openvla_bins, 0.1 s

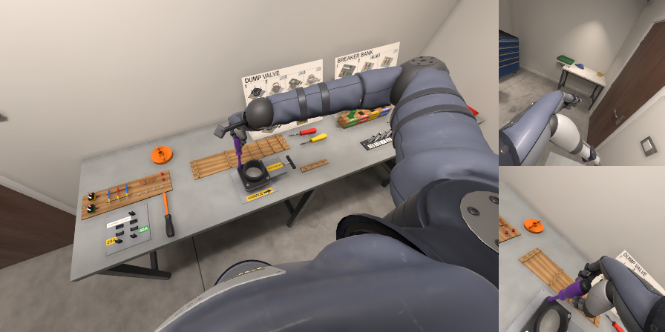R -36 -93 655, 1 52 85, -49 -74 46, 20, tips 14 27 124, 24 64 125, 5 59 125, -10 43 56, -22 42 51. L -506 -1 181, -65 -15 74, 63 -65 42, 96, tips 15 12 123, 21 -106 124, 4 -106 125, -13 -107 122, -28 -104 102. Base. Head -22 57. Camera 1615, 0 -54 -84

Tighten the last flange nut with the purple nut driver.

128 129 128 128 149 161 13 128 128 128 128 128 128 128 128 128 128 128 128 128 128 128 128 128 128 128 128 128 255 128 128 128 128 128 128 128 128 128 128 128 128 128 128 128 128 128 128 128 128
